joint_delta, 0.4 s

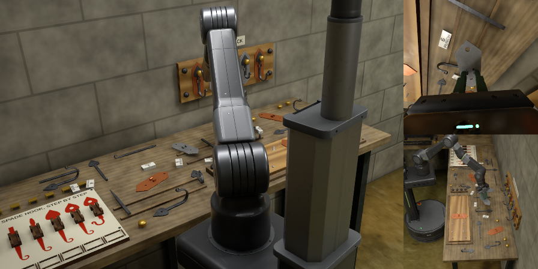R joints 37 60 60 -10 43 42, 571 -499 917, 17 -27 -95, 95 31 8, 20. Torso joints 501. Base. Camera -518 598 1572, 69 -58 -43, -66 -75 -5

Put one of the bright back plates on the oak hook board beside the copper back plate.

R627476522649504018480 B500500500
